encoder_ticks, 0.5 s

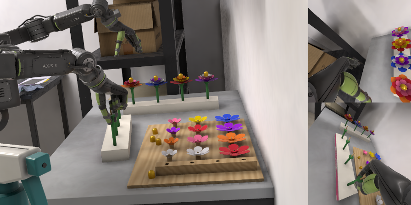R joints 79 127 -85 132 102 -45 -16, 260 -434 120, 2 1 -100, 96 28 2, 0, tips 15 35 124, 16 56 126, 7 44 67, -10 42 59, -22 40 54. L joints 98 12 -81 64 -117 80 -128, 646 36 236, 0 0 -100, -100 0 0, 96, tips 15 12 123, 21 -106 124, 4 -106 125, -13 -107 122, -28 -104 102. Torso joints 379. Base. Camera -398 -1589 482, 56 79 -24, 80 -59 -10
2946,3492,1076,3550,3211,1533,1867,0,15,35,124,16,56,126,7,44,67,-10,42,59,-22,40,54,3163,2187,1128,2773,722,2957,587,96,15,12,123,21,-106,124,4,-106,125,-13,-107,122,-28,-104,102,379,0,0,2048

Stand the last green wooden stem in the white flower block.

2938,3486,1041,3547,3189,1567,1863,0,16,42,122,17,49,124,6,44,67,-10,42,59,-21,40,54,3163,2187,1127,2772,722,2957,587,96,15,12,123,21,-106,124,4,-106,125,-13,-107,122,-28,-104,102,379,0,0,2048
